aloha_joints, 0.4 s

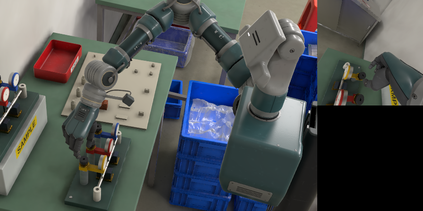R joints 113 31 -123 104 -58 31 154, 497 35 167, 0 1 -100, 20 98 1, 21, tips 15 21 124, 15 72 126, 7 43 74, -10 41 65, -21 40 58. Torso joints 719. Base. Camera 115 884 1183, 16 -73 -67, -95 -29 10
[1.971, 0.544, -2.142, 1.818, -1.015, 0.543, 2.694, 0.22, 0.015, 0.021, 0.124, 0.015, 0.072, 0.126, 0.007, 0.043, 0.074, -0.010, 0.041, 0.065, -0.021, 0.040, 0.058, 0.719, 0.000, 0.000, 0.000]

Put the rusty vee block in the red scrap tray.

[1.969, 0.549, -2.141, 1.818, -1.015, 0.544, 2.690, 0.22, 0.015, 0.021, 0.124, 0.016, 0.072, 0.126, 0.007, 0.043, 0.074, -0.010, 0.041, 0.065, -0.021, 0.039, 0.059, 0.719, 0.004, -0.034, 0.000]
